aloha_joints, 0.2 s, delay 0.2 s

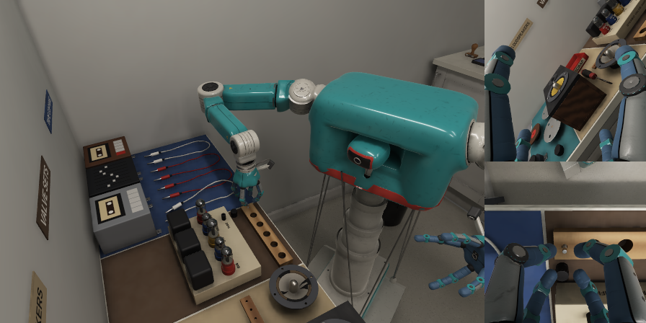R joints 61 76 -60 131 85 -85 48, 350 -287 62, 0 1 -100, 94 34 0, 31, tips 0 -22 123, 22 0 123, 0 22 123, -23 0 123. L joints -11 39 16 143 -98 43 -120, 376 256 197, 72 -69 -7, -69 -71 -11, 126, tips 0 73 123, 73 0 123, 0 -73 123, -73 0 123. Torso joints 381. Base. Camera 942 219 783, -61 -53 -59, -63 77 -5
[-0.191, 0.677, 0.272, 2.500, -1.714, 0.748, -2.094, 1.00, 0.000, 0.073, 0.123, 0.073, 0.000, 0.123, 0.000, -0.073, 0.123, -0.073, 0.000, 0.123, 1.059, 1.325, -1.054, 2.287, 1.488, -1.485, 0.846, 0.25, 0.000, -0.022, 0.123, 0.022, 0.000, 0.123, 0.000, 0.022, 0.123, -0.023, 0.000, 0.123, 0.381, 0.000, 0.000, 0.000]

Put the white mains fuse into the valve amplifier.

[-0.191, 0.676, 0.272, 2.500, -1.715, 0.748, -2.093, 1.00, 0.000, 0.073, 0.123, 0.073, 0.000, 0.123, 0.000, -0.073, 0.123, -0.073, 0.000, 0.123, 1.044, 1.316, -1.064, 2.279, 1.469, -1.476, 0.839, 0.20, 0.000, -0.018, 0.123, 0.018, 0.000, 0.123, 0.000, 0.018, 0.123, -0.019, 0.000, 0.123, 0.381, 0.000, 0.000, 0.000]
